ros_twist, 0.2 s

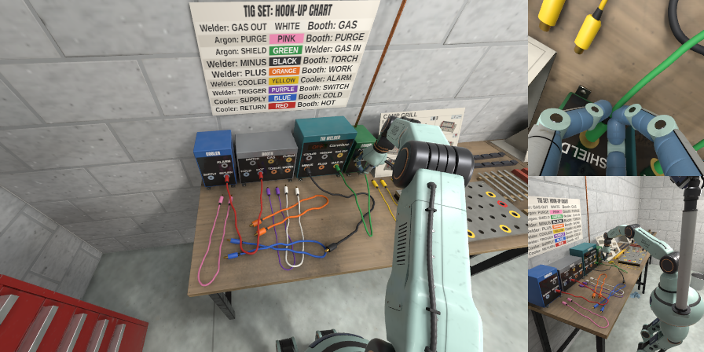R 611 -336 70, 17 2 -98, -4 100 1, 0, tips 0 -13 147, 2 3 146, -6 4 142. Base. Head -8 46. Camera 51 199 685, 69 -10 -72, -14 -99 0

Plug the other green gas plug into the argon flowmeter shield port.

twist: {linear: {x: 0.032, y: 0.000, z: 0.000}, angular: {x: 0.00, y: 0.00, z: 0.00}}
gripper: {position: 0.026}
thumb: {thumb_x: 0.000, thumb_y: 0.000, thumb_z: 0.000}
index: {index_x: 0.000, index_y: 0.000, index_z: 0.000}
middle: {middle_x: 0.000, middle_y: 0.000, middle_z: 0.000}
cmd_vel: {linear: {x: 0.000, y: 0.000}, angular: {z: 0.00}}
head: {pan: 0.00, tilt: 0.00}
